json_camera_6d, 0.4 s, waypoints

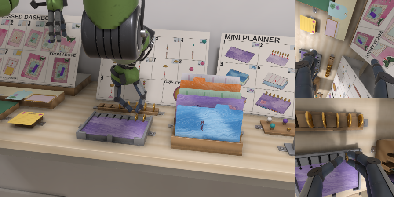R -47 29 995, 21 90 39, 97 -15 -18, 9, tips 0 -12 144, 12 14 147, -12 13 147. L -323 -232 1118, 6 94 33, -5 -32 94, 126, tips 0 75 145, 12 -74 147, -12 -74 147. Base. Camera 434, 3 -94 -35
{"right": {"position": [-0.047, 0.029, 0.995], "rotation": [0.105, -0.417, 0.903, 0.972, -0.149, -0.182], "gripper": 0.009, "thumb": [0.000, -0.012, 0.144], "index": [0.012, 0.014, 0.147], "middle": [-0.012, 0.013, 0.147]}, "left": {"position": [-0.323, -0.232, 1.118], "rotation": [-0.997, 0.070, -0.032, -0.053, -0.324, 0.945], "gripper": 0.126, "thumb": [0.000, 0.075, 0.145], "index": [0.012, -0.074, 0.147], "middle": [-0.012, -0.074, 0.147]}, "base": [0.000, 0.000, 0.000]}

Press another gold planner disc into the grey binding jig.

{"right": {"position": [-0.102, -0.017, 1.087], "rotation": [0.162, -0.426, 0.890, 0.976, -0.064, -0.208], "gripper": 0.012, "thumb": [0.000, -0.015, 0.145], "index": [0.012, 0.014, 0.146], "middle": [-0.012, 0.014, 0.147]}, "left": {"position": [-0.323, -0.232, 1.119], "rotation": [-0.997, 0.071, -0.032, -0.053, -0.324, 0.945], "gripper": 0.126, "thumb": [0.000, 0.075, 0.145], "index": [0.012, -0.074, 0.147], "middle": [-0.012, -0.074, 0.147]}, "base": [0.000, 0.000, 0.000]}
